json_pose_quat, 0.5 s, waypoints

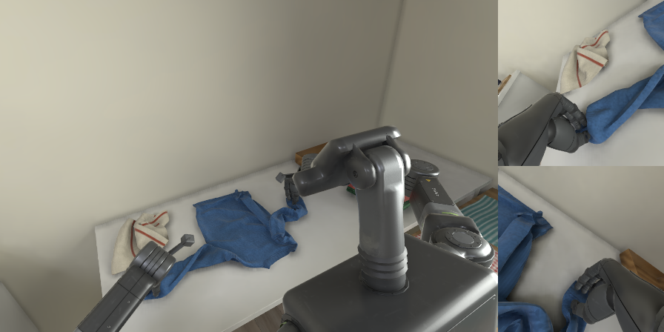R 621 -209 16, 1 0 -100, 98 -18 1, 18, tips 15 29 124, 21 61 126, 4 63 125, -12 62 122, -28 63 109. L 487 333 16, 0 0 -100, -93 -37 0, 8, tips 15 -35 125, 21 -57 126, 4 -59 125, -13 -59 122, -28 -61 110. Base. Camera -71 296 675, 77 -37 -51, -46 -89 -5
{"right": {"position": [0.621, -0.209, 0.016], "rotation": [0.000, 0.767, 0.642, 0.004], "gripper": 0.018, "thumb": [0.015, 0.029, 0.124], "index": [0.021, 0.061, 0.126], "middle": [0.004, 0.063, 0.125], "ring": [-0.012, 0.062, 0.122], "little": [-0.028, 0.063, 0.109]}, "left": {"position": [0.487, 0.333, 0.016], "rotation": [0.000, 0.826, -0.563, 0.001], "gripper": 0.008, "thumb": [0.015, -0.035, 0.125], "index": [0.021, -0.057, 0.126], "middle": [0.004, -0.059, 0.125], "ring": [-0.013, -0.059, 0.122], "little": [-0.028, -0.061, 0.110]}, "base": [0.000, 0.000, 0.000]}

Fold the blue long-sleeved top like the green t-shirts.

{"right": {"position": [0.621, -0.209, 0.013], "rotation": [0.000, 0.767, 0.642, 0.002], "gripper": 0.003, "thumb": [0.015, 0.036, 0.124], "index": [0.021, 0.051, 0.126], "middle": [0.004, 0.053, 0.126], "ring": [-0.012, 0.052, 0.122], "little": [-0.028, 0.054, 0.109]}, "left": {"position": [0.487, 0.333, 0.014], "rotation": [0.001, 0.826, -0.563, 0.001], "gripper": 0.000, "thumb": [0.015, -0.042, 0.124], "index": [0.021, -0.047, 0.125], "middle": [0.004, -0.050, 0.125], "ring": [-0.013, -0.048, 0.122], "little": [-0.027, -0.050, 0.110]}}
